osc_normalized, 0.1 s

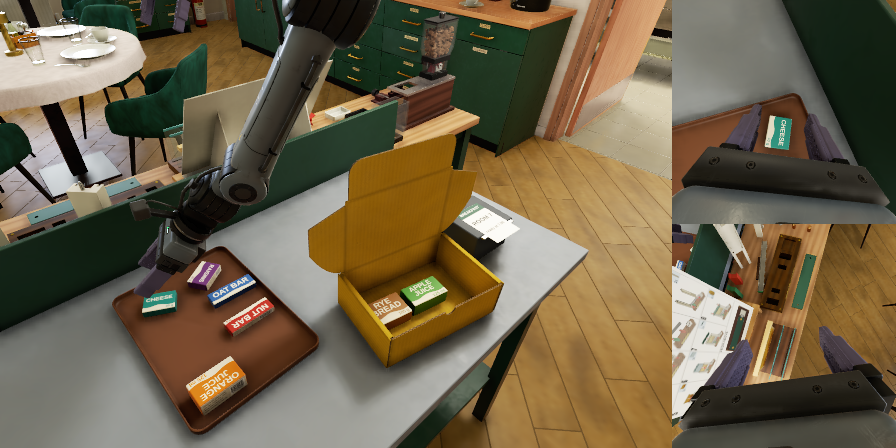R 571 -22 369, 20 46 -86, 95 -30 6, 94. L 395 568 89, 66 26 -71, 37 -93 0, 61. Base. Camera -7 1041 628, 10 -77 -63, -99 -13 0

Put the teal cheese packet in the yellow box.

[0.000, 0.000, 0.000, 0.000, 0.000, 0.000, -1.00, -0.004, 0.000, -0.069, 0.000, 0.000, 0.000, -0.24, 0.000, 0.000, 0.000]
